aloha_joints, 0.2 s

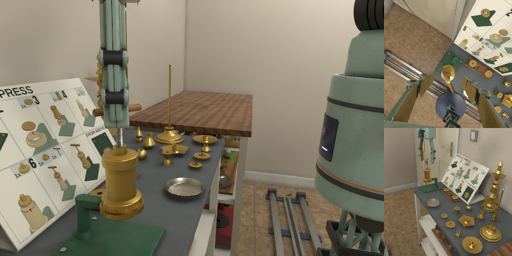R joints -38 35 116 0 29 13, 565 417 262, 0 0 -100, 42 -91 0, 94. Torso joints 216. Camera 361 801 344, 20 -94 -26, -98 -22 3
[-0.662, 0.613, 2.022, 0.002, 0.506, 0.222, 0.54, 0.216]

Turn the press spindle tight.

[-0.662, 0.613, 2.022, 0.002, 0.506, 0.213, 0.54, 0.216]
